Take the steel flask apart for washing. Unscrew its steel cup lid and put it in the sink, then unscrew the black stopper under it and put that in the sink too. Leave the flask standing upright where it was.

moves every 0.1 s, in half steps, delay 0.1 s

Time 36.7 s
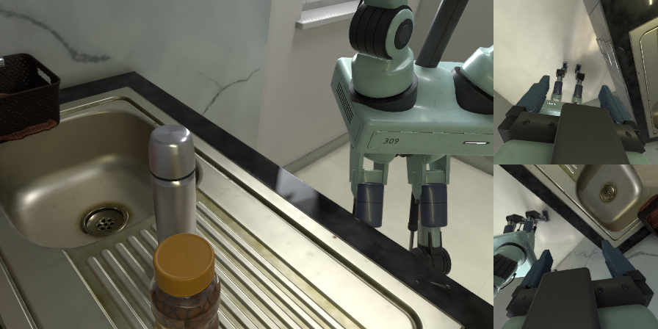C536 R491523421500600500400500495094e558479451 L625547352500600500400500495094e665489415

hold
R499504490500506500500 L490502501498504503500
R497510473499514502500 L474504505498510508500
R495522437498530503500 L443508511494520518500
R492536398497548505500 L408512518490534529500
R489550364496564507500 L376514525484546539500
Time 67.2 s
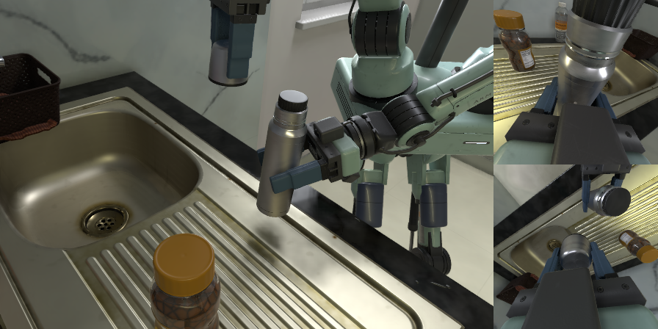C536 R497555380497600497535499407053e547484438 L514588366407530477476500597059e630530391

R413606546501544498500
R411616545501542498500
R413622546501542498500
R412622548501542498500
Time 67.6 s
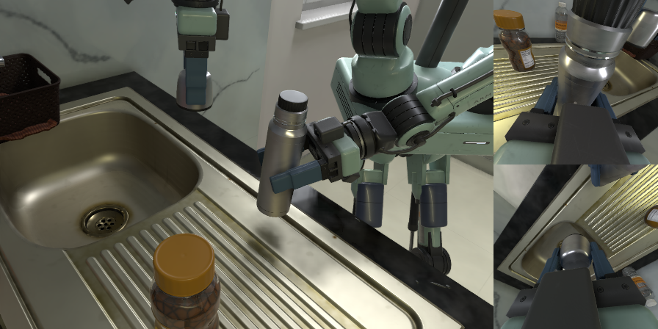C536 R484570386498600498513499401053e542488433 L514588366407530477476500597059e630530391

R412622548501542498500
R412622548501542498500
R416624544501540498500
R429630538501536498500
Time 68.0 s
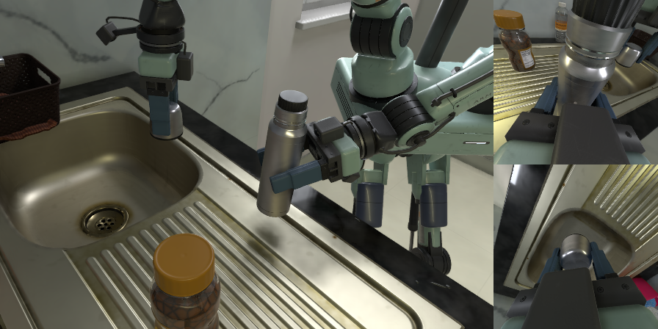C536 R471588393499600499491499400053e533496425 L514588366407530477476500597059e630530391

R445636531501530498500
R466644519500522500500
R482650511500514500500
R494654503499510502500
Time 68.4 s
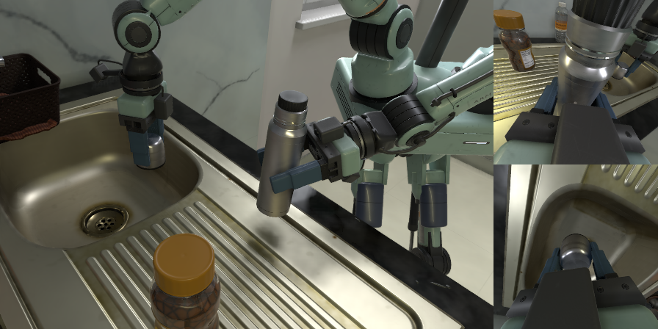C536 R462608398500600500476500403053e523509419 L514588366407530477476500597059e630530391

R497654501499508502500
R500642500499508502500
R499626502
R500596500
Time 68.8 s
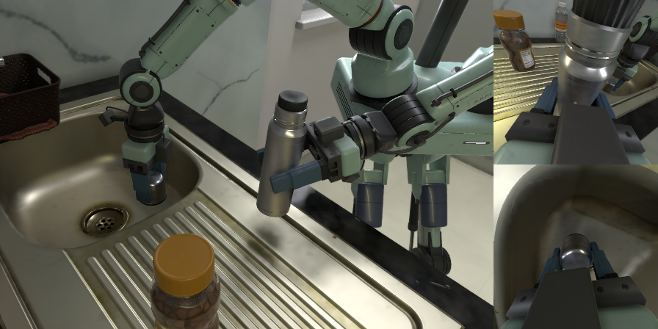C536 R462631398500600500472500404053e516521416 L514588366407530477476500597059e630530391

R500566500500502500500
R502538501
hold
hold
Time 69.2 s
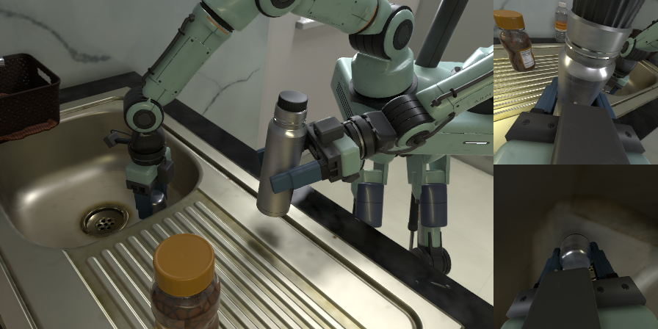C536 R462641398500600500471500404053e513530414 L514588366407530477476500597059e630530391

hold
R500500500
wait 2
R500504500
R500508500
R500514500
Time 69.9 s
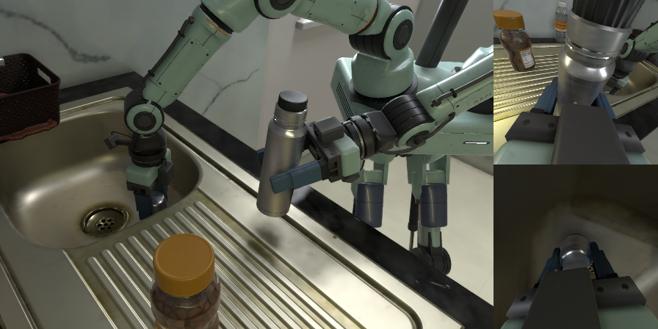C536 R462642398500600500471500404053e513530414 L514588366407530477476500597059e630530391

R500516500
R500518500
R500516500
R500516500
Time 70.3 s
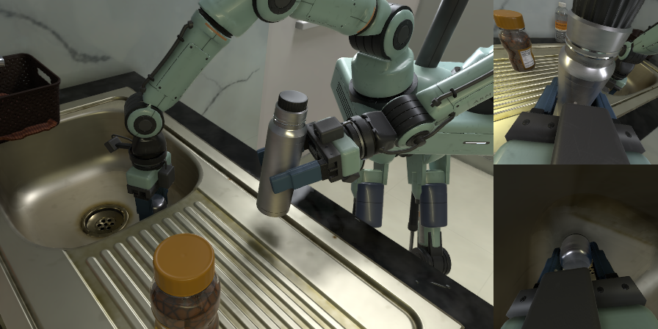C536 R462644398500600500471500404053e512532414 L514588366407530477476500597059e630530391

R500516500
R500516500
R500516500
R500516500
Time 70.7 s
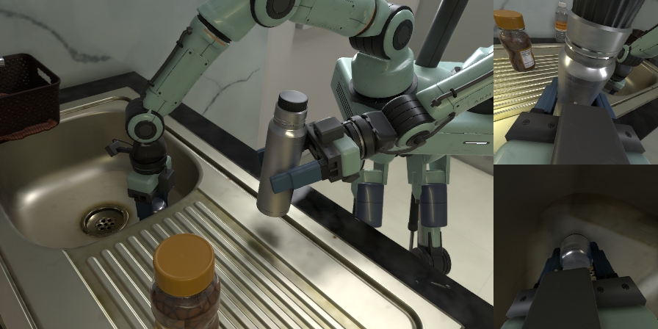C536 R462647398500600500471500404053e512534414 L514588366407530477476500597059e630530391

R500516500
R500500500 L500500500
hold
hold
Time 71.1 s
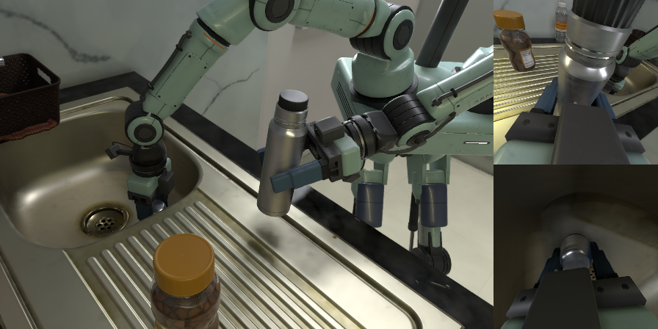C536 R462648398500600500471500404053e511535414 L514588366407530477476500597059e630530391

hold
hold
hold
R500500500500500500514
hold
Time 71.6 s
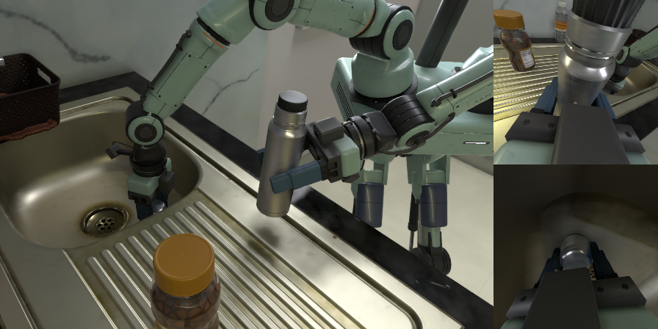C536 R462648398500600500471500404053e511535414 L514588366407530477476500597059e630530391

hold
hold
R501498498
R501486498
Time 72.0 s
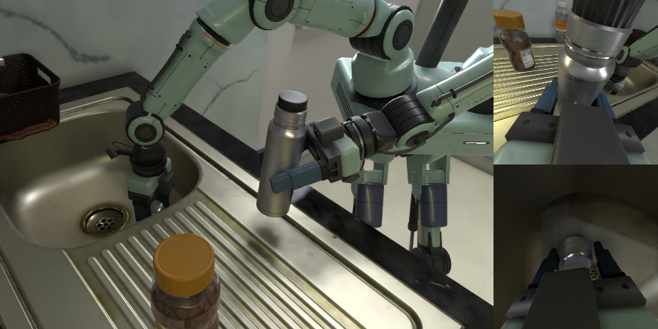C536 R462648398500600500471500404067e511535414 L514588366407530477476500597059e630530391

R501466498
R500430500
R503394499500504500500
R506368497500520500500
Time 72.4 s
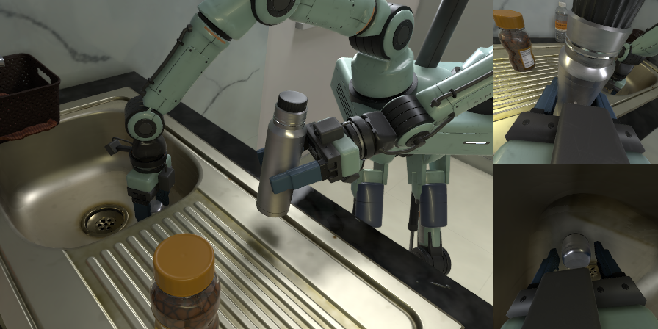C536 R462644398500600500471500404067e512532414 L513588366407530477476500597059e630530391

R516356493500544500496
R526358487500578500500
R536366482500610500500
R543376479498634499500
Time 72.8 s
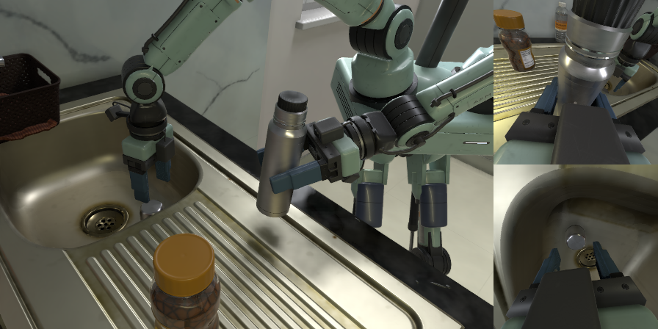C536 R463624397499600500455499411063e519518416 L514588366407530477476500597059e630530391

R548382477498648499500
R549384475497656498500e572428503
R550384474497658498500
R550384474496658500500
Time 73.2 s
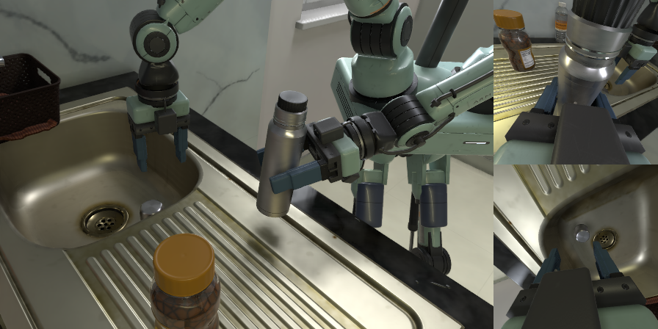C536 R470606394499600499408499461063e529505416 L513588366407530477476500597059e630530391

R550384474497658498500
R551386476497660498500
R551386476497660498500
R549388475495658497500
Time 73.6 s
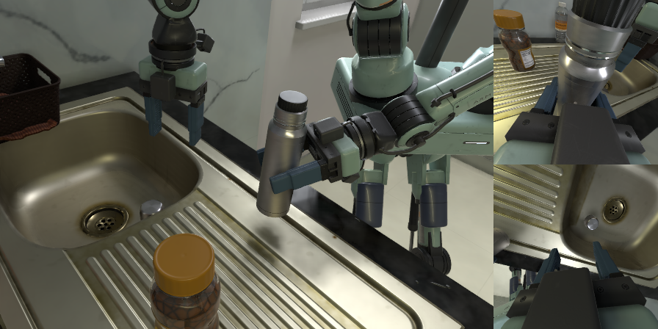C536 R477588389498600498408499540063e539496419 L514588366407530477476500597059e630530391

R548388477495656497500
R548390477495654497500
R548392477495652497500
R555400474495650497500
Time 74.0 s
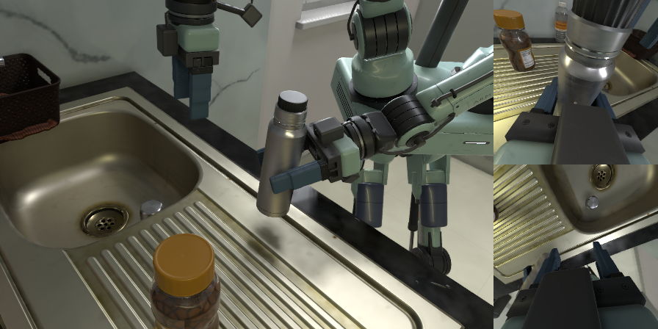C536 R485571386497600498465501594063e545489428 L514588366407530477476500597059e630530391

R563414467496646495500
R578432462496642495500
R592450454498638496500
R607466447499636495500
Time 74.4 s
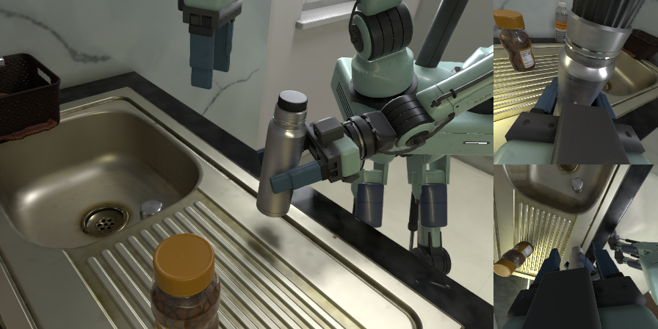C536 R493557381497600498539503592063e545485437 L514588366407530477476500597059e630530391

R619476442499636495500
R624484438499636495500
R610488446500618496500
R584490459499592497500
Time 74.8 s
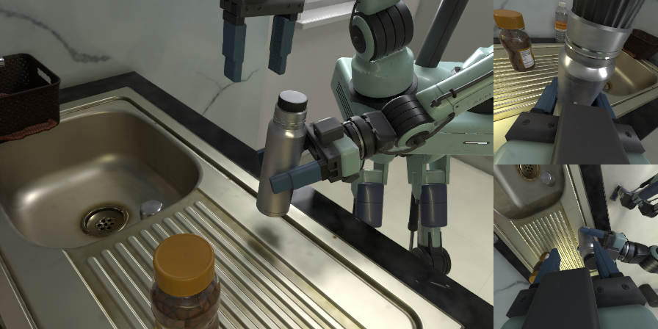C536 R510553373498600498589502546063e546484440 L514588366407530477476500597059e630530391

R554494476501558498500
hold
R512500495500514500500
R504500498
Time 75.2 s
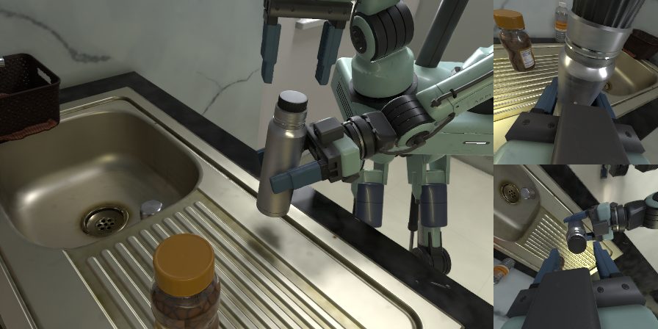C536 R520552368498600499600502508063e547484438 L514588366407530477476500597059e630530391

hold
hold
R500506500500504500500
R498514499499510502500
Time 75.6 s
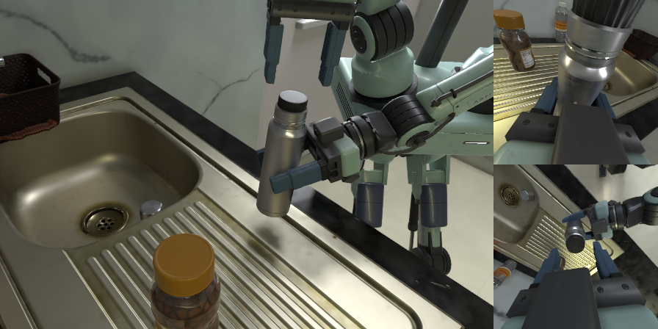C536 R521552368498600499600502506063e547484438 L514588366407530477476500597059e630530391

R498528499498516503500
R498538496497520505500
R499538497497518505500
R498532499
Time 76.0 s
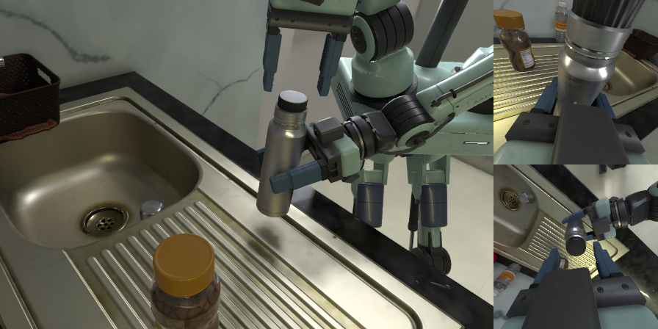C536 R521556367497600499600503498063e547484438 L514588366407530477476500597059e630530391

R500520500
hold
R500504500500502500500
hold
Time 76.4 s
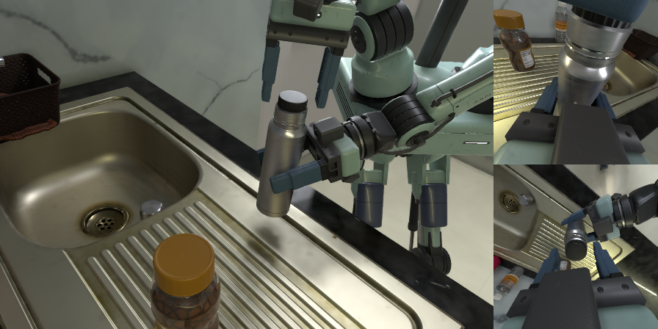C536 R521559367495600498600505494063e547484438 L514588366407530477476500597059e630530391

hold
hold
R500500500500500500460
R500500500500500500460
R500500500500500500460
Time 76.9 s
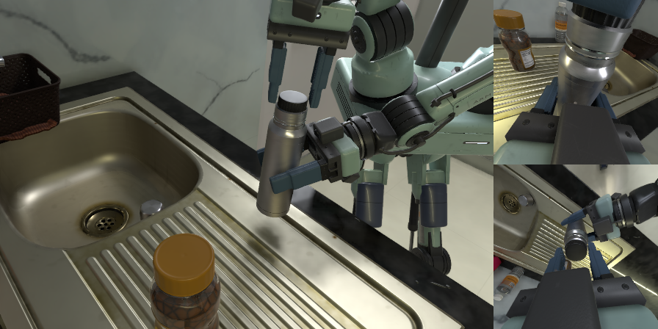C536 R520559367495600498600504494038e547484438 L514588366407530477476500597059e630530391

R500500500500500500490
R500500500502476501490
R500500500503434502490
R500500500505392503500
R501500503507362504500
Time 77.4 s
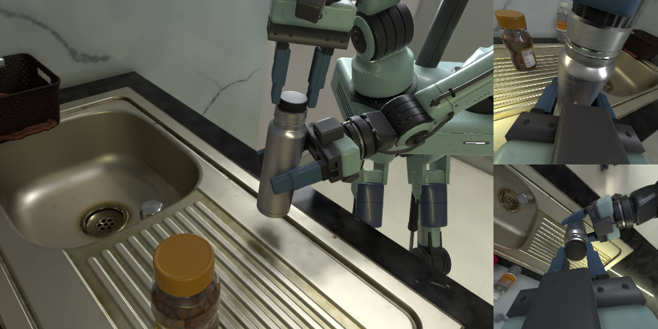C536 R521559367495600498600505501037e547484437 L514588365408530476474500597059e629529392

R502500501507350504500
R502500501509346505500
R500500500509346505500
R499500502509346505500
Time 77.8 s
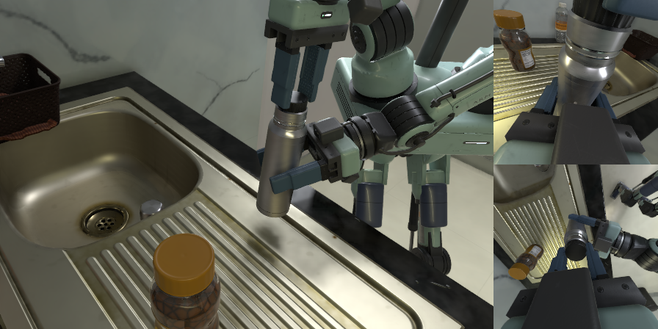C536 R521559367496600498575505566037e547484438 L514588366407529477476500597059e630530391

R497500501509346505500
R497500501508346507500
R497500501508346507500
R497500501506346506500
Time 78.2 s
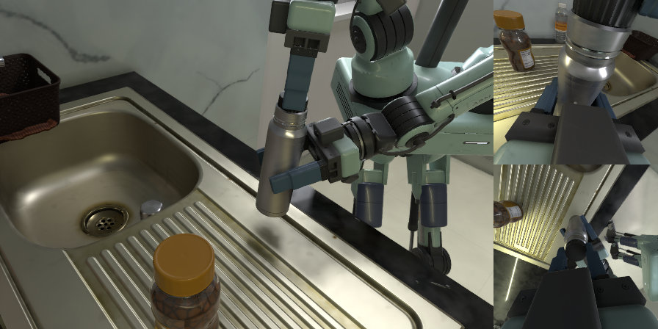C536 R521559367497600498506502600037e547484438 L513588366407529477476500597059e630531391

R497500501506348506500
R498500499506348506500
R498500499506348506500
R498500499505346507500
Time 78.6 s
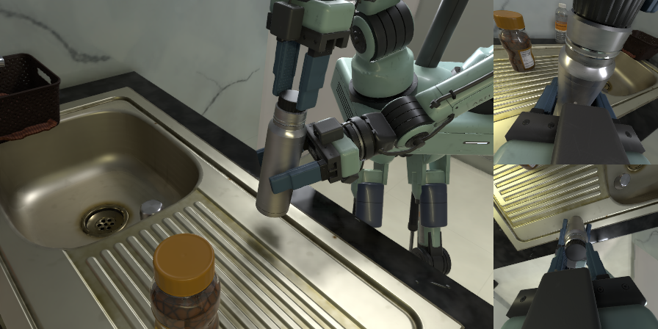C536 R521559367497600498434499575037e547484438 L513588366407529477476500597059e630531391

R498500499505346507500
R498500499505346507500
R498500499505346507500
R498500499505346507500e492502507
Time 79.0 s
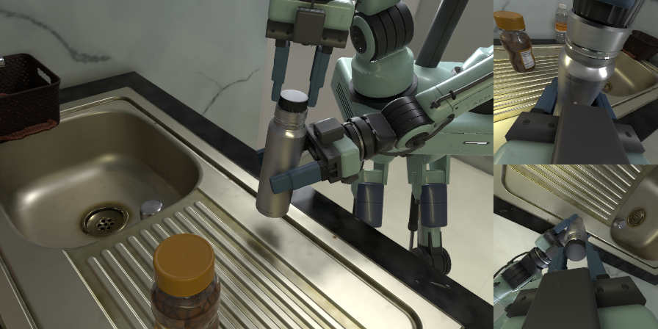C536 R521559367497600499400497506037e547484437 L513588365407529477476500597059e630531391

R498500499503346506500
R498500499504346505500
R498500499504346505500
R498500496504346505500
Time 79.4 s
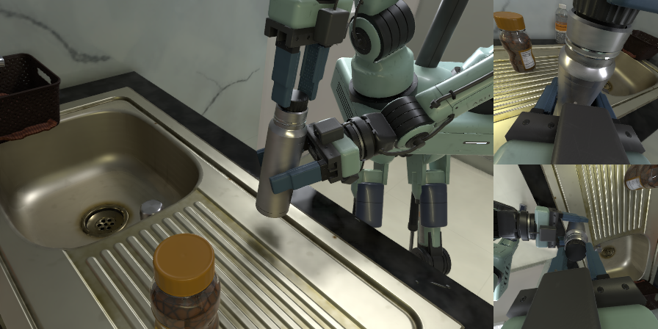C536 R521558367496600499426497433037e546485438 L513588365407529477476501597059e630531391

R499500497504348505500
R499498497504348505500
R499498497504348505500
R499500497502346504500
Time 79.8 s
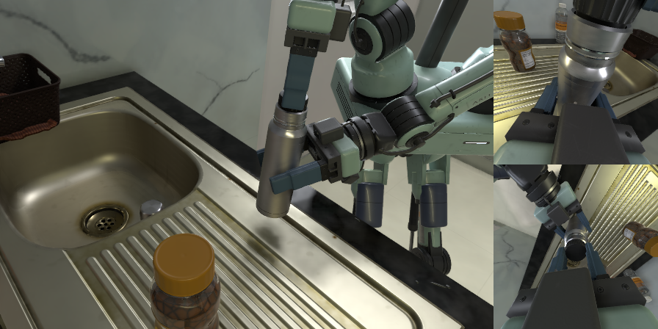C536 R521558367496600500494499400037e546485437 L513588365407529477476501597059e630530391

R498500499503346502500
R498500499503346502500
R499496497503370502500
R501490498502412501500
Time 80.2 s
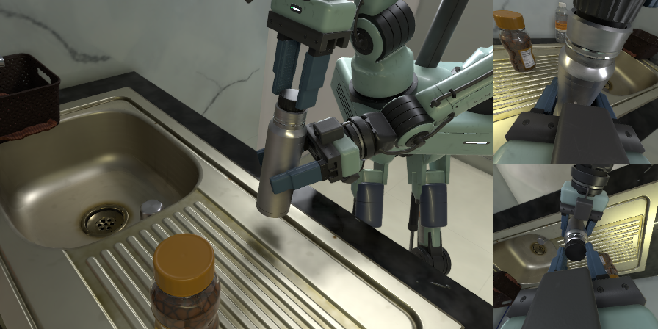C536 R520558367495600499567503425037e546485438 L514588366407530477476501597059e630530391

R501486498
hold
hold
hold
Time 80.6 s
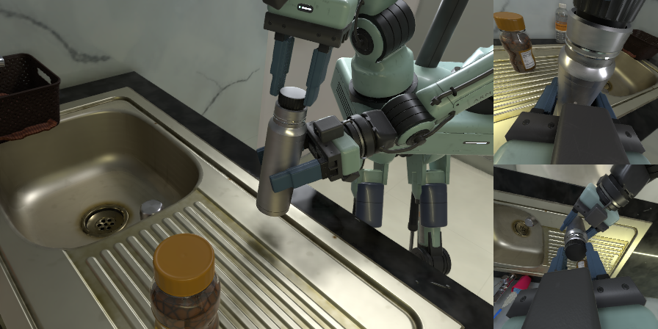C536 R520557367495600499589504455037e546485438 L513587365407530477476501597059e630530391

hold
R500500500500500500500
hold
hold
hold
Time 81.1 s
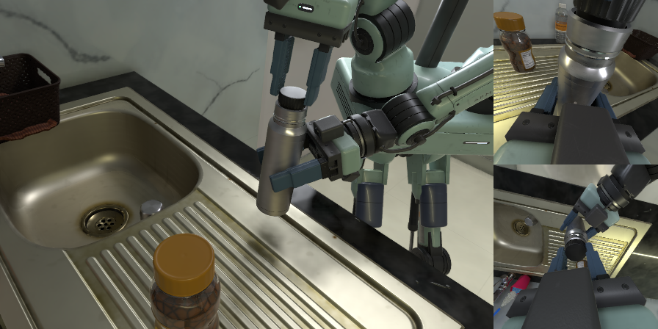C536 R520557367495600499590504456037e546485438 L513587366407530477476500597059e630530391

hold
R500498500500500500513
hold
hold
hold
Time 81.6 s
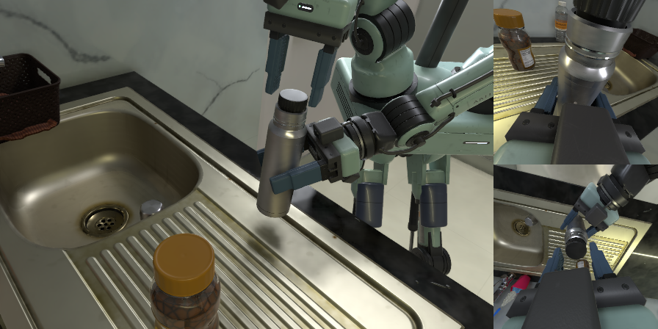C536 R520557367495600499590504456050e546485438 L514588366407530478476500597059e630530391

R502500501498512499500
R502498501496554500500
R500498500492600498500
R500500500492636498500
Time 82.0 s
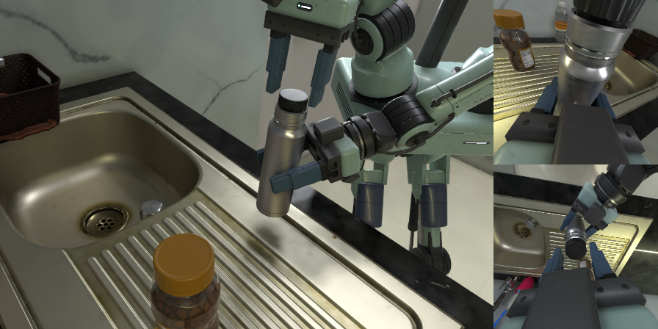C536 R521557367495600499584503446050e546485438 L514588366407530478476500597059e630530391

R500502500492652498500
R500504500493660496500
R500506500492662498500
R500506500490662497500
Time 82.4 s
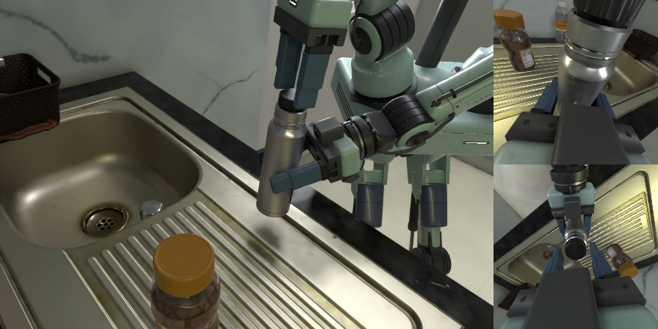C536 R521557367495600498523500403050e546485438 L514588366407530477476500597059e630530391

R500506500492662498500
R500504500491662495500
R500502500493664496500
R500500500493664496500
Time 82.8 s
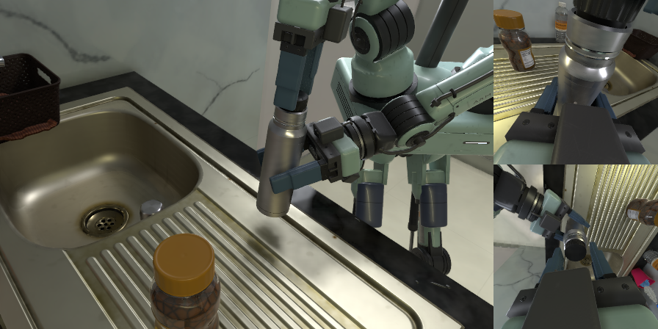C536 R520558367495600498444496417050e546484438 L514588366407530477476500597059e630530391

R500500500493664496500
R500500500492662498500
R502500501492662498500
R502500501492662498500
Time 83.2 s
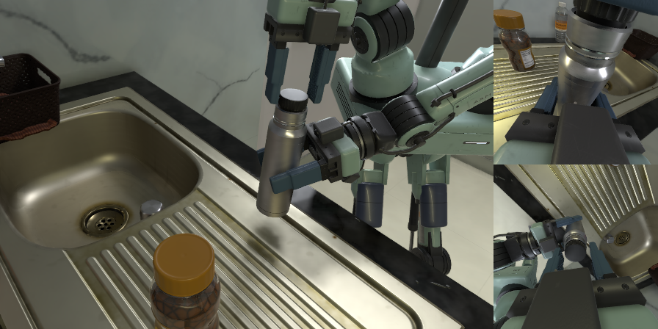C536 R520558367495600498401495487050e547484438 L514588366407530477476500597059e630530391

R500500500490664497500
R500500500490664497500
R500500500491664495500
R500500500491662495500
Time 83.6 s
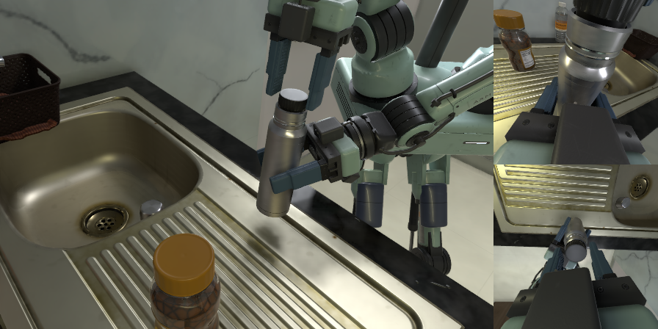C536 R520558367495600498424497565050e547484438 L514588366407530477476500597059e630530391

R500500500493648496500
R500500500495608497500
hold
hold
